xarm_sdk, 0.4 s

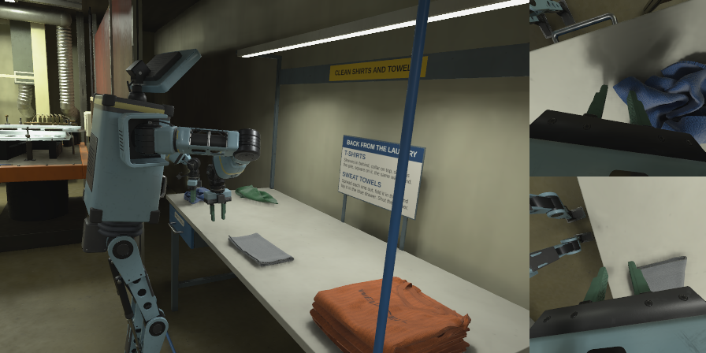R 326 -117 899, 6 1 -100, 100 -1 6, 37. L 407 438 830, 0 0 -100, 50 86 0, 35. Base. Camera -291 -1533 1404, 50 84 -20, 86 -50 6
right.set_servo_cartesian([325.7, -116.8, 898.7, 176.6, -0.5, 89.6])
right.set_gripper_position(287)
left.set_servo_cartesian([406.9, 438.2, 830.0, -179.8, 0.1, 149.7])
left.set_gripper_position(272)
base.move(0.0, 0.0, 0.0)

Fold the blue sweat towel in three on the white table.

right.set_servo_cartesian([325.9, -116.9, 898.6, 176.6, -0.5, 89.6])
left.set_servo_cartesian([406.6, 437.9, 812.3, -179.9, 0.2, 149.6])
